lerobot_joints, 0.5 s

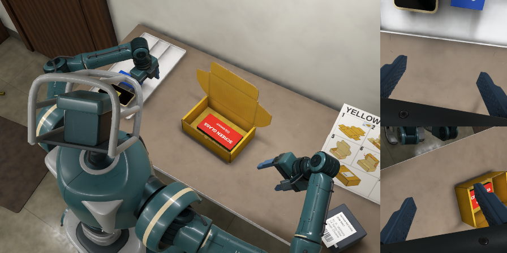R joints 56 74 -47 101 120 -98 25, 379 -310 245, -20 56 -80, 0 82 57, 80. L joints 52 58 -54 102 72 -96 -50, 451 321 115, 1 -1 -100, 100 7 1, 97. Torso joints 381. Base. Camera -147 -510 1366, 38 38 -84, 67 -74 -4
{"right_j1.pos": 56.5, "right_j2.pos": 73.8, "right_j3.pos": -46.9, "right_j4.pos": 100.7, "right_j5.pos": 120.0, "right_j6.pos": -97.6, "right_j7.pos": 25.4, "right_grip.pos": 73, "left_j1.pos": 51.9, "left_j2.pos": 58.3, "left_j3.pos": -53.6, "left_j4.pos": 101.7, "left_j5.pos": 72.0, "left_j6.pos": -95.6, "left_j7.pos": -49.8, "left_grip.pos": 88, "t1.pos": 380.9, "forward.pos": 0.0, "left.pos": 0.0, "turn_left.pos": 0.0}

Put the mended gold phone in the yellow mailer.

{"right_j1.pos": 56.5, "right_j2.pos": 73.8, "right_j3.pos": -46.9, "right_j4.pos": 100.8, "right_j5.pos": 120.0, "right_j6.pos": -97.6, "right_j7.pos": 25.4, "right_grip.pos": 73, "left_j1.pos": 41.9, "left_j2.pos": 79.3, "left_j3.pos": -49.7, "left_j4.pos": 105.1, "left_j5.pos": 80.1, "left_j6.pos": -84.6, "left_j7.pos": -59.1, "left_grip.pos": 92, "t1.pos": 380.9, "forward.pos": 0.1, "left.pos": 0.2, "turn_left.pos": 0.0}
